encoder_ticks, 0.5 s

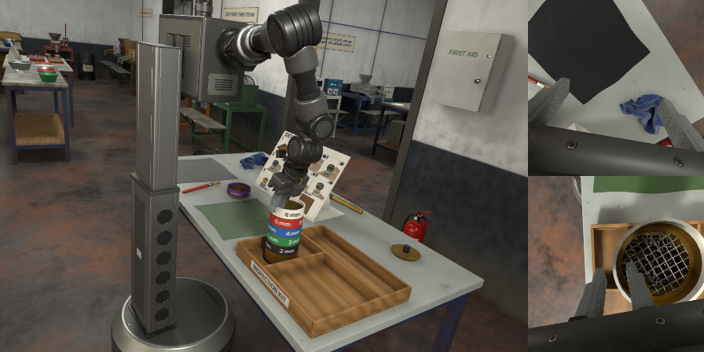R joints 55 116 -122 116 -31 10 -15, 35 -543 203, -3 34 -94, 100 8 0, 26. L joints 111 65 -122 144 -75 -5 105, 320 379 323, 0 0 -100, 87 50 0, 110. Torso joints 935. Base. Camera -649 -1288 654, 60 72 -34, 79 -60 12
2673,3363,665,3371,1698,2159,1880,26,3313,2793,655,3684,1194,1991,3244,110,935,0,0,2048

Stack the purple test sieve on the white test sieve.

2642,3405,861,3444,1572,2189,1988,26,3313,2789,656,3683,1194,1993,3247,110,934,0,0,2048
